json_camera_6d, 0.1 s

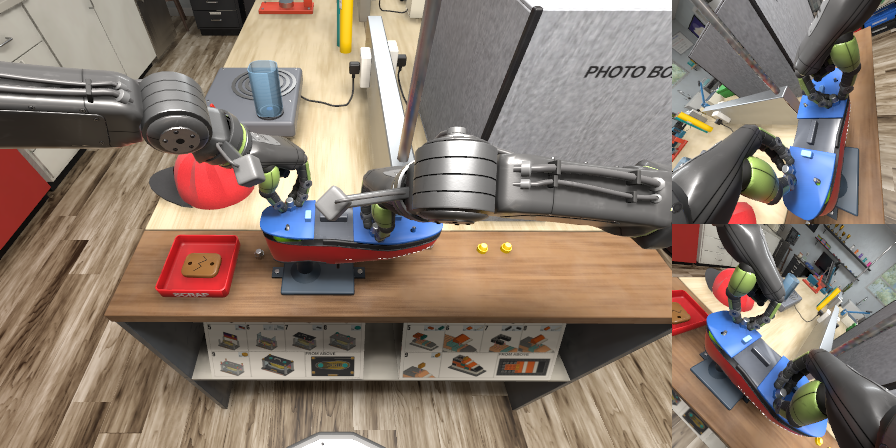R 61 6 495, -1 62 79, -21 -77 60, 10, tips 14 35 124, 24 60 125, 6 60 125, -10 42 56, -22 41 51. L -76 -37 531, 3 64 77, -74 53 -42, 10, tips 16 -34 124, 25 -59 125, 7 -59 125, -10 -43 56, -22 -41 51. Base. Head 0 50. Camera 1388, 0 -64 -77
{"right": {"position": [0.061, 0.006, 0.495], "rotation": [-0.977, 0.161, -0.139, -0.213, -0.771, 0.600], "gripper": 0.010, "thumb": [0.014, 0.035, 0.124], "index": [0.024, 0.060, 0.125], "middle": [0.006, 0.060, 0.125], "ring": [-0.010, 0.042, 0.056], "little": [-0.022, 0.041, 0.051]}, "left": {"position": [-0.076, -0.037, 0.531], "rotation": [0.677, 0.555, -0.484, -0.736, 0.533, -0.419], "gripper": 0.010, "thumb": [0.016, -0.034, 0.124], "index": [0.025, -0.059, 0.125], "middle": [0.007, -0.059, 0.125], "ring": [-0.010, -0.043, 0.056], "little": [-0.022, -0.041, 0.051]}, "base": [0.000, 0.000, 0.000], "head": [-0.001, 0.872]}

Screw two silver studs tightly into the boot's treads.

{"right": {"position": [0.060, 0.007, 0.498], "rotation": [-0.999, -0.036, 0.025, 0.044, -0.789, 0.612], "gripper": 0.000, "thumb": [0.019, 0.056, 0.116], "index": [0.022, 0.048, 0.121], "middle": [0.005, 0.049, 0.120], "ring": [-0.010, 0.042, 0.056], "little": [-0.021, 0.041, 0.051]}, "left": {"position": [-0.077, -0.036, 0.534], "rotation": [0.449, 0.677, -0.583, -0.893, 0.365, -0.264], "gripper": 0.000, "thumb": [0.016, -0.054, 0.117], "index": [0.022, -0.049, 0.122], "middle": [0.006, -0.049, 0.121], "ring": [-0.010, -0.044, 0.055], "little": [-0.021, -0.041, 0.051]}, "base": [0.000, 0.000, 0.000], "head": [0.000, 0.872]}
